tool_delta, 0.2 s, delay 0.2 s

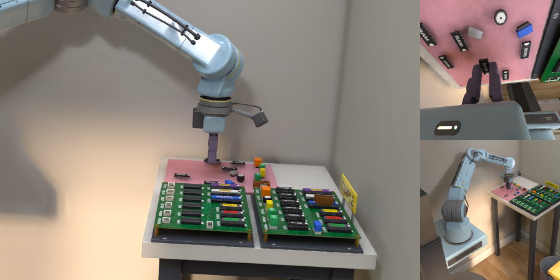R 28 374 1350, 1 100 0, 2 0 -100, 14. Camera 416, 2 24 97, 100 -6 0

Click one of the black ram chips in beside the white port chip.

R494519481500500437486
